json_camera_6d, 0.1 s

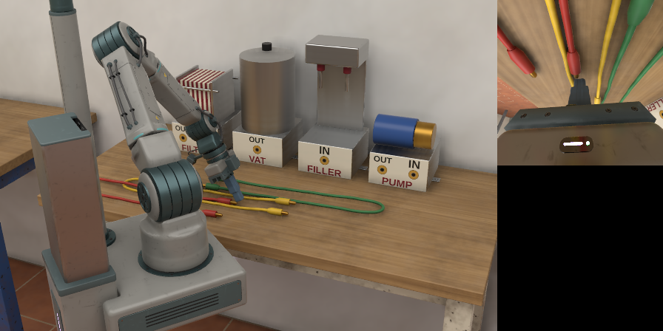R -28 86 1851, 45 87 22, 37 -40 84, 0. Base. Camera 898, -3 -90 -43
{"arm": {"position": [-0.028, 0.086, 1.851], "rotation": [-0.814, 0.299, 0.498, 0.366, -0.402, 0.840], "gripper": 0.000}, "base": [0.000, 0.000, 0.000]}

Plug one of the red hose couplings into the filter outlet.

{"arm": {"position": [-0.024, 0.095, 1.854], "rotation": [-0.814, 0.299, 0.498, 0.366, -0.402, 0.839], "gripper": 0.000}, "base": [0.000, 0.000, 0.000]}
